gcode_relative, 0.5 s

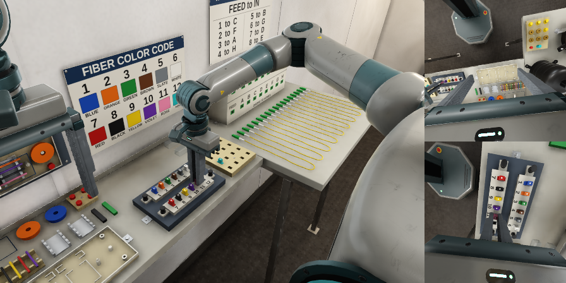R 555 -144 53, 0 0 -100, 100 3 0, 12. L 453 260 317, 0 0 -100, 0 100 0, 128. Base. Camera 98 319 627, 54 -63 -56, -76 -65 0

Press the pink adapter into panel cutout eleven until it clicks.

T1 G91 G1 X-0.3 Y0.7 Z-5.8 A0.0 B0.0 C0.0 S0.5
T2 G91 G1 X-0.6 Y-0.1 Z0.3
